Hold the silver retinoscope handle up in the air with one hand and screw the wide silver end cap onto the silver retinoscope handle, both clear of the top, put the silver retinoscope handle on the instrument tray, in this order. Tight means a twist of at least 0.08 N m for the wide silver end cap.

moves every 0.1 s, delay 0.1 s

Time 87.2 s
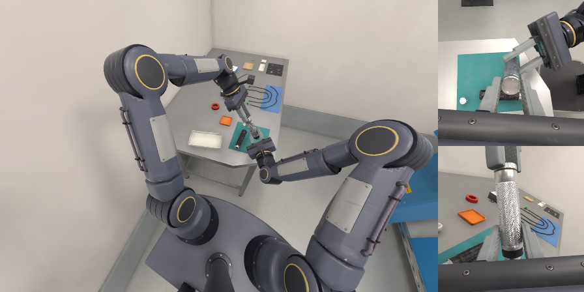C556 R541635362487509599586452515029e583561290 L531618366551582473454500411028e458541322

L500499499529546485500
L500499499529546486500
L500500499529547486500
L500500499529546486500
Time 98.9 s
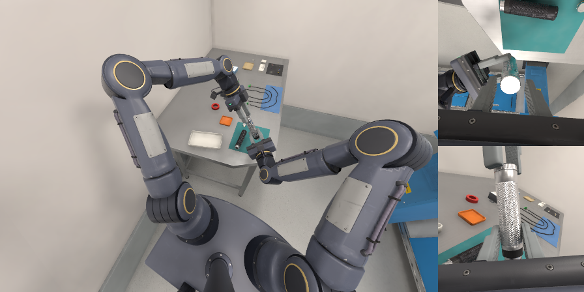C556 R541635362487509599586452515029e583561290 L531618366551582473540505592040e445550330

L500499498471454515500
L500499499471453515500e508496497
L500499499471453515500
L500499499471454515500
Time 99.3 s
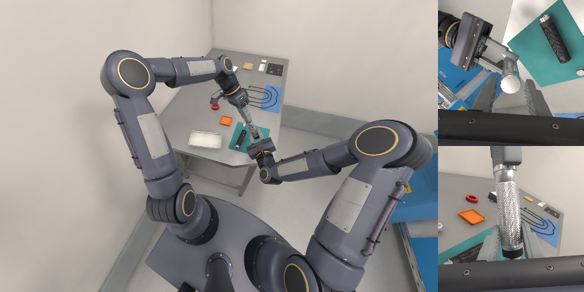C556 R541635362487509599586452515029e583561290 L531618366551582474462549578040e448547327

L500499498471453515500
L500500499471454515500
L500500499473456514500
L500499499483473509500
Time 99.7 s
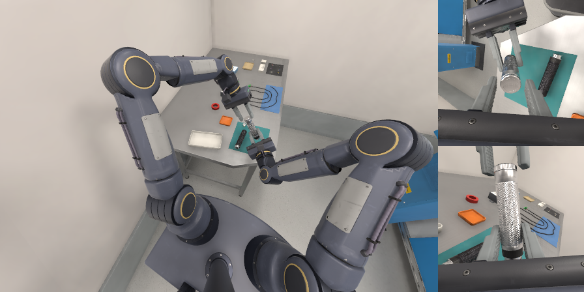C556 R541635362487509599586452515029e583561290 L531618366551582473417555510040e452544325

L500499498494490503500
L500499499
L500499499501500500478
hold
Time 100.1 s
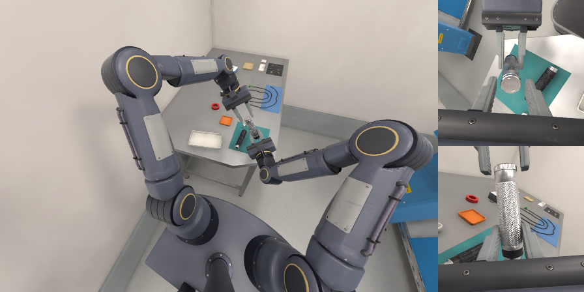C556 R541635362487509599586452515029e583561290 L531618366551582473414550491040e453544324

hold
hold
hold
hold
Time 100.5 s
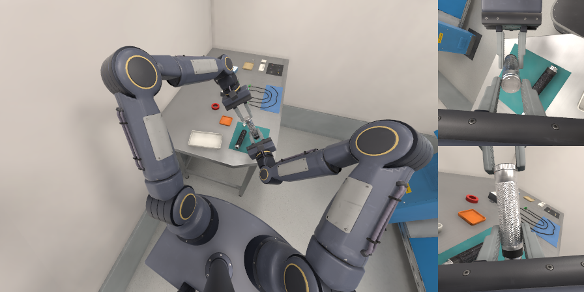C556 R541635362487509599586452515029e583561290 L531618366551582474414550492029e453543324

L500499499501503499500
L500499499510518494500
L500500499521533489500
L500500499526541487500
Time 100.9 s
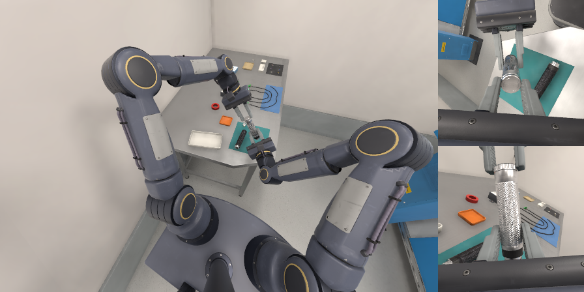C556 R541635362487509599586452515029e583561290 L531618366551582473417555511028e453544325

L500499498527543486500
L500499499527543487500
L500500499527544487500
L500500499527543487500
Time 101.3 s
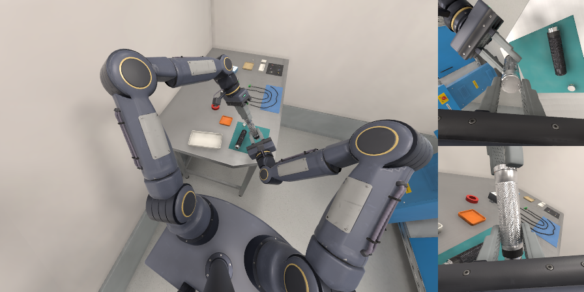C556 R541635362487509599586452515029e583561290 L531618366551582473450554568028e450546327

L500500499527542487500
L500499499528542486500
L500500499527542487500
L500500499527542487500
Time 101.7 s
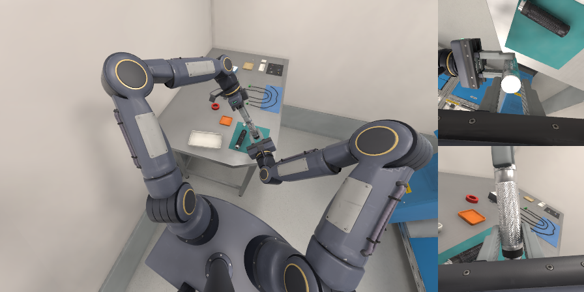C556 R541635362487509599586452515029e583561290 L531618366551582473520519596028e446549329

L500500499526541487500e489511509
L500499499523536488500
L500500499519530490500
L500500499516525492500
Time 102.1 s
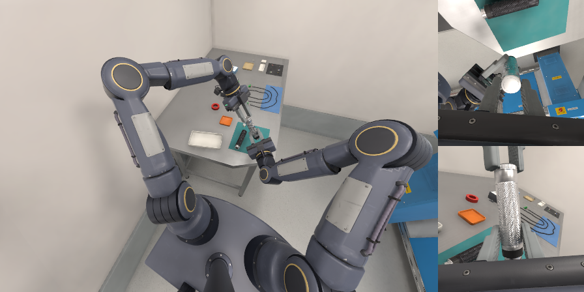C556 R541635362487509599586452515029e583561290 L531618366551582473569480570028e442553332

L500500499514521493500
L500499499512518495500
L500499499510515495500
L500499499508513496500
